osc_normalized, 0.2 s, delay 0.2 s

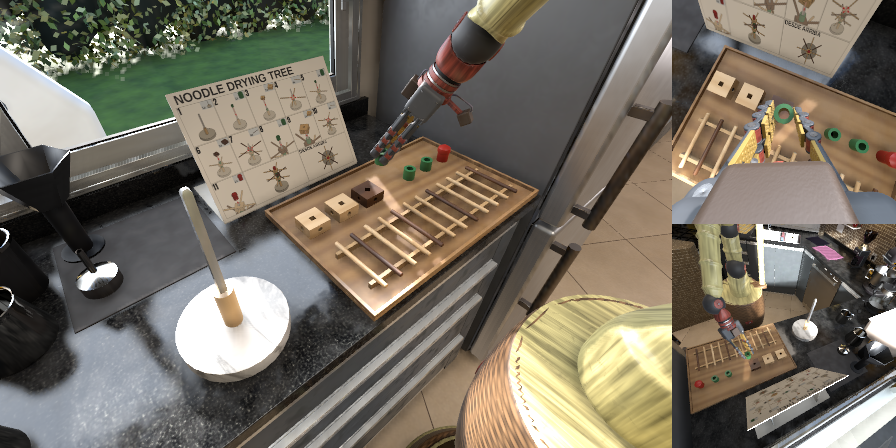R 608 -83 150, 44 24 -87, 49 -87 1, 30. Camera 115 404 536, 61 -43 -67, -58 -81 -1

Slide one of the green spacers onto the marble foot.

[-0.083, 0.311, 0.165, -0.005, 0.011, 0.245, 0.69]
